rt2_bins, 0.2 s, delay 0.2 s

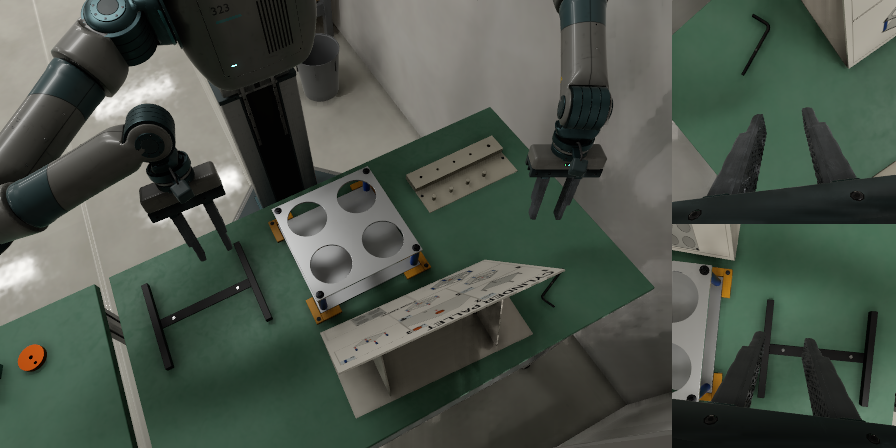R 468 -254 248, 31 -2 -95, -3 -100 1, 41. L 658 404 131, 22 -11 -97, -50 -87 -2, 40. Base. Camera 938 -161 1013, -46 15 -87, 44 90 -7

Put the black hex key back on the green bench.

0 128 128 128 128 128 128 174 111 128 140 126 119 184 175 128 128 128
